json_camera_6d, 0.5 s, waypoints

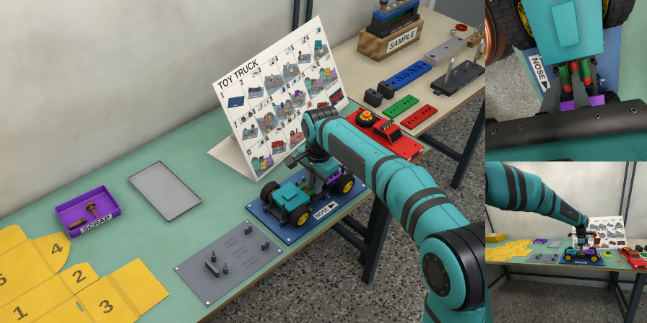R 197 69 1415, 1 71 70, -65 -53 55, 20. Camera 1098, -1 -72 -70
{"arm": {"position": [0.197, 0.069, 1.415], "rotation": [-0.762, 0.462, -0.454, -0.648, -0.529, 0.548], "gripper": 0.020}}

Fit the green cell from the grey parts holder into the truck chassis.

{"arm": {"position": [0.196, 0.065, 1.411], "rotation": [-0.762, 0.466, -0.450, -0.648, -0.529, 0.548], "gripper": 0.000}}
